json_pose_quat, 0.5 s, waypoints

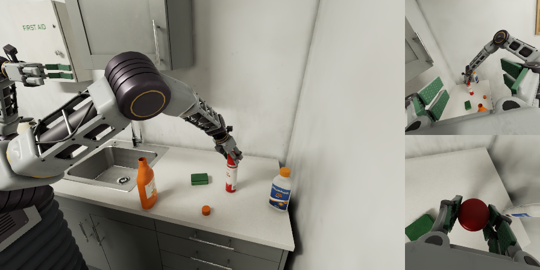R 626 -680 1116, 43 -31 -84, -58 -81 1, 54. L 359 -94 1514, 15 -99 -7, -99 -15 -1, 112. Camera -130 -743 1576, 87 25 -42, 27 -96 -1
{"right": {"position": [0.626, -0.680, 1.116], "rotation": [0.087, 0.915, -0.292, 0.264], "gripper": 0.054}, "left": {"position": [0.359, -0.094, 1.514], "rotation": [0.443, 0.553, -0.480, 0.518], "gripper": 0.112}}

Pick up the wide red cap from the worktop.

{"right": {"position": [0.626, -0.679, 1.100], "rotation": [0.087, 0.915, -0.291, 0.265], "gripper": 0.043}, "left": {"position": [0.358, -0.094, 1.514]}}
